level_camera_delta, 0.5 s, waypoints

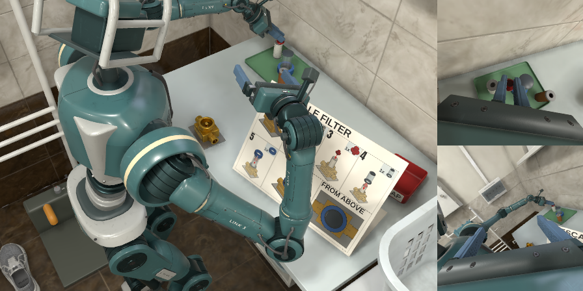R 100 686 794, -30 12 95, 91 33 25, 110. L 223 1011 1369, 74 67 0, 1 -1 -100, 15. Base. Camera 1134, 0 76 65, 100 0 0

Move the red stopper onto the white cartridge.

R500500500 L500513535500500500493 B500500500
